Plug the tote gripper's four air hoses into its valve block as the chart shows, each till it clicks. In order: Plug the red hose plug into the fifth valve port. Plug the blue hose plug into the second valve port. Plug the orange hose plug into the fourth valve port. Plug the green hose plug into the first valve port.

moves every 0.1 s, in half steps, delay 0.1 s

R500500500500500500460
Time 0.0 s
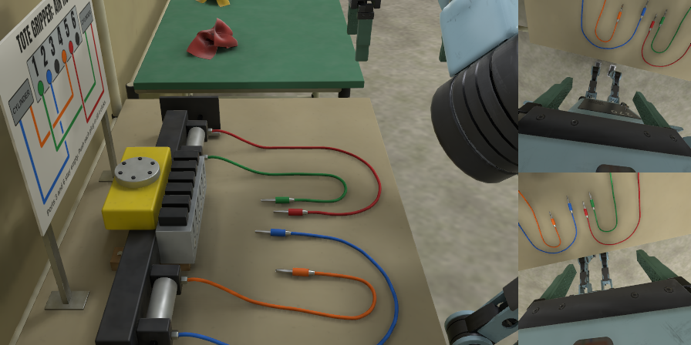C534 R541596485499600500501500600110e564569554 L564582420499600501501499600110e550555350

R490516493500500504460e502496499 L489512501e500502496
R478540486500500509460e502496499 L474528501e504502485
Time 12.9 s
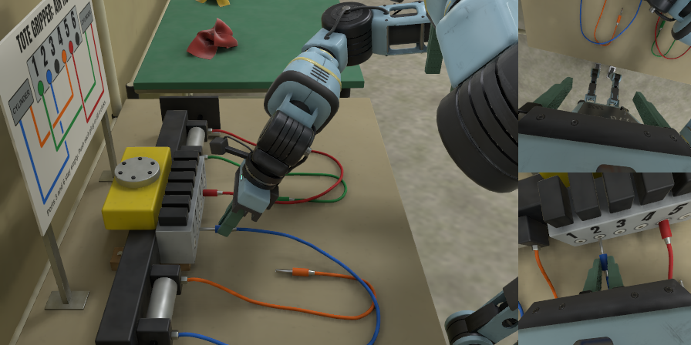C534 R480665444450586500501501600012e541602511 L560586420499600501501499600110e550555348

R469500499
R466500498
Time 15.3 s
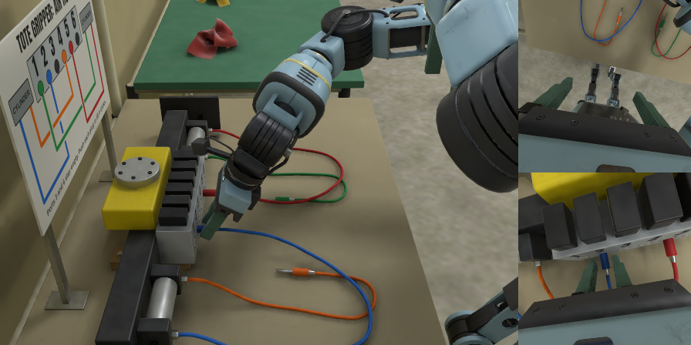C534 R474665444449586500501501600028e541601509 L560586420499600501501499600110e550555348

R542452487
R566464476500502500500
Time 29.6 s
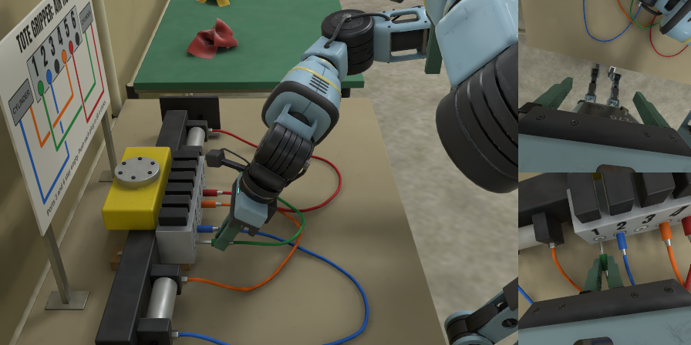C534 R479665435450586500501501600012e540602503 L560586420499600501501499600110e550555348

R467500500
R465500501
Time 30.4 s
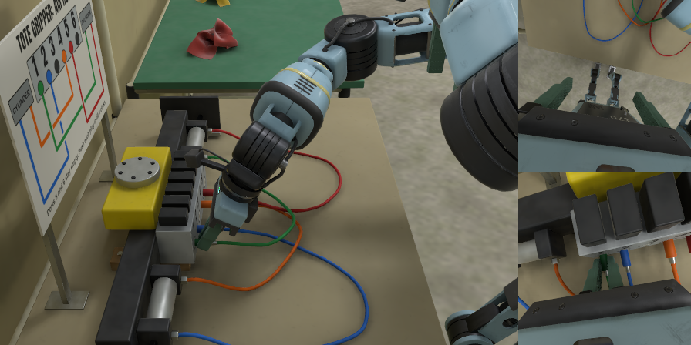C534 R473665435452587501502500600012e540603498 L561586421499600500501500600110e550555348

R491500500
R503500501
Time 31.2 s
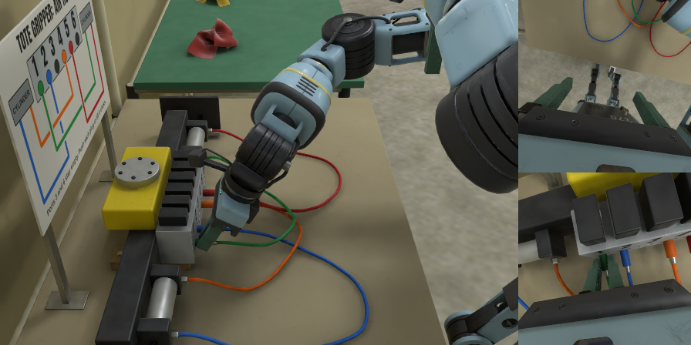C534 R473665434449586500501501600027e540603500 L560586420499600501501499600110e550555348

R501500502
hold
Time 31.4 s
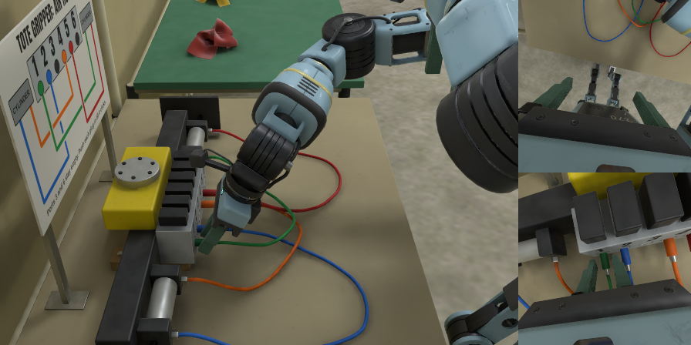C534 R473665435449586500501501600028e540603500 L560586420499600501501499600110e550555348

hold
hold
R509472500
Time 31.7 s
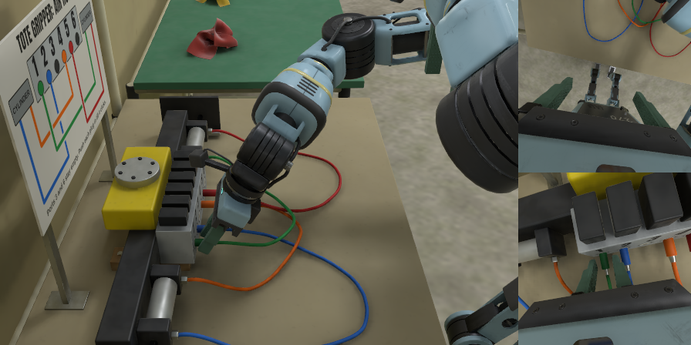C534 R473665435449586500501501600028e540603500 L560586420499600501501499600110e550555348

R520444500
R539426500
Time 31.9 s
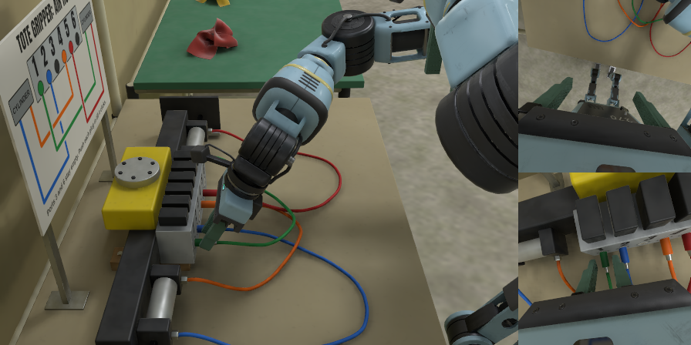C534 R475659435449586500501501600028e540599502 L560586420499600501501499600110e550555348

R556422498
R565422499
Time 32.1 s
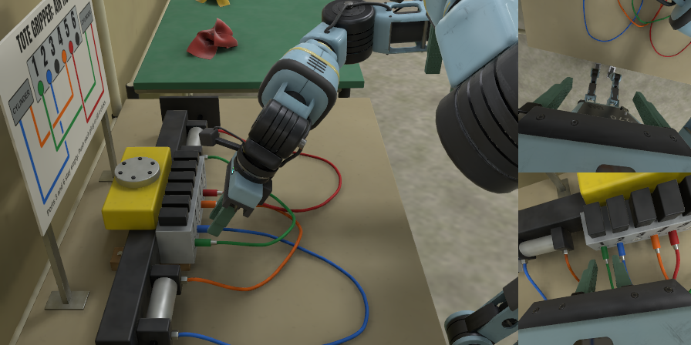C534 R480653435449586500501501600028e540597504 L560586420499600501501499600110e550555348

R570428499
R562440500
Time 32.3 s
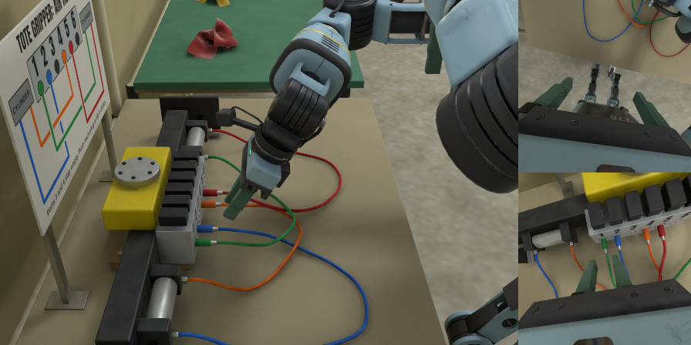C534 R489643434449586500501501600028e540589508 L560586420499600501501499600110e550555348

R547456501
R526476499
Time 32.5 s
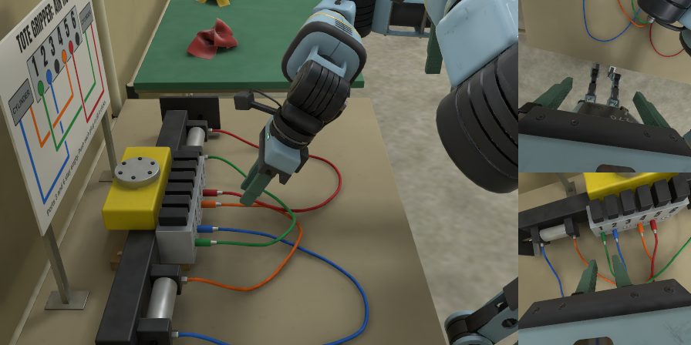C534 R495638434449586500501501600028e540586510 L560586420499600501501499600110e550555348

R508490498
R502500499
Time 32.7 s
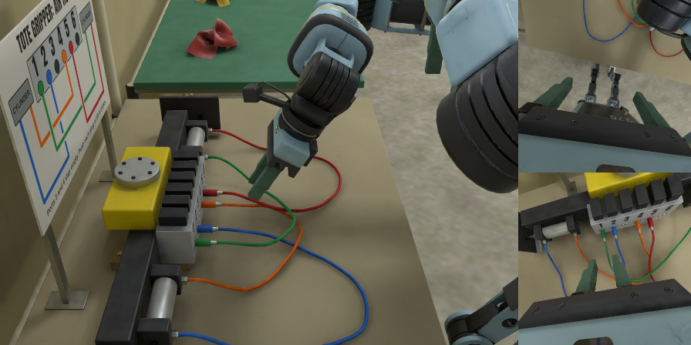C534 R496636434449586500501501600028e540586510 L560586420499600501501499600110e550555348

hold
hold
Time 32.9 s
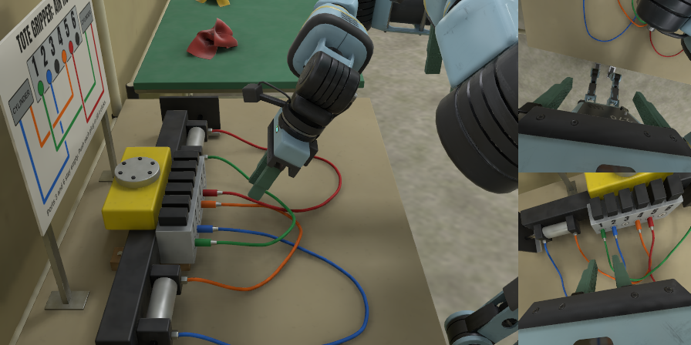C534 R496636434449586500502501600028e540586510 L560586420499600501501499600110e550555348

hold
hold
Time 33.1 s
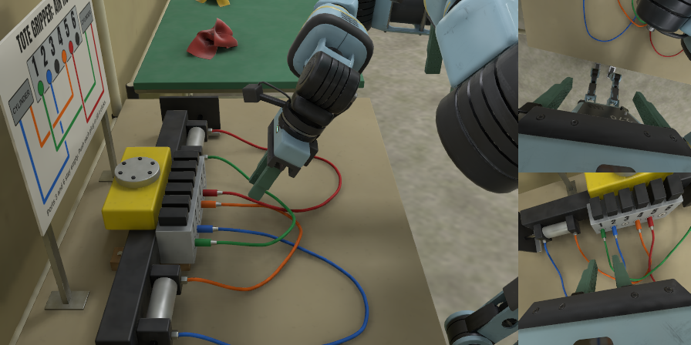C534 R496636434449586500502501600028e540586510 L560586420499600501501499600110e550555348

hold
hold
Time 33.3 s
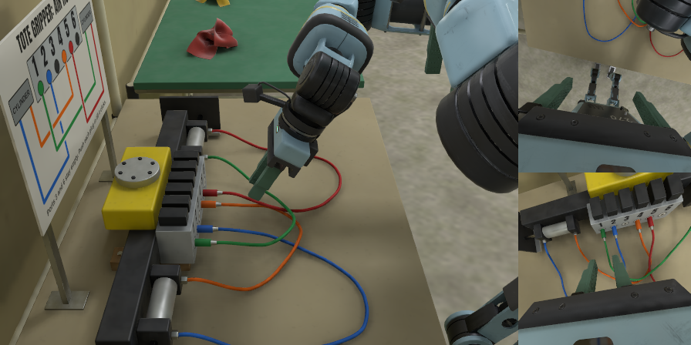C534 R496637434449586500501501600028e540586510 L560586420499600501501499600110e550555348

hold
hold
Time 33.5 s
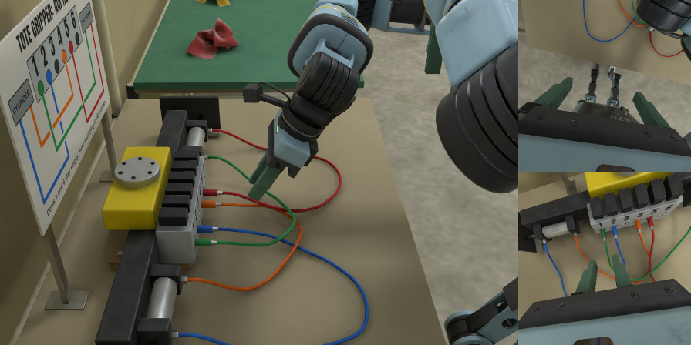C534 R496637434449586500501501600028e540586510 L560586420499600501501499600110e550555348

done
